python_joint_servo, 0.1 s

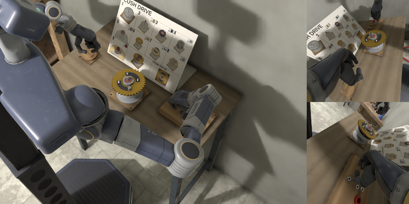R joints 57 73 -101 74 115 -69 -89, 466 -229 68, 2 1 -100, -11 99 1, 7, tips 17 31 106, 18 63 108, 6 43 74, -10 40 65, -21 39 59. L joints 89 85 -107 116 103 -43 -17, 362 225 151, -16 -21 -97, -79 62 0, 6, tips 18 -31 106, 18 -62 108, 6 -43 74, -10 -40 66, -21 -39 60. Torso joints 662. Base. Camera -115 -685 1226, 39 40 -83, 72 -69 0
right.servo_j([1.000, 1.270, -1.759, 1.294, 2.006, -1.197, -1.552])
right.gripper.move(0.007)
right.move_thumb(0.017, 0.031, 0.106)
right.move_index(0.018, 0.063, 0.108)
right.move_middle(0.006, 0.043, 0.074)
right.move_ring(-0.010, 0.040, 0.065)
right.move_little(-0.021, 0.039, 0.059)
left.servo_j([1.554, 1.485, -1.875, 2.028, 1.803, -0.753, -0.302])
left.gripper.move(0.006)
left.move_thumb(0.018, -0.031, 0.106)
left.move_index(0.018, -0.062, 0.108)
left.move_middle(0.006, -0.043, 0.074)
left.move_ring(-0.010, -0.040, 0.066)
left.move_little(-0.021, -0.039, 0.060)
torso.move(0.662)
base.move(0.000, 0.000, 0.000)

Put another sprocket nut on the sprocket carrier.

right.servo_j([1.008, 1.245, -1.765, 1.199, 2.008, -1.189, -1.562])
right.move_thumb(0.018, 0.031, 0.106)
right.move_index(0.017, 0.063, 0.108)
right.move_ring(-0.010, 0.040, 0.066)
right.move_little(-0.021, 0.040, 0.059)
left.servo_j([1.553, 1.487, -1.871, 2.029, 1.807, -0.756, -0.302])
left.move_thumb(0.018, -0.031, 0.107)
torso.move(0.660)
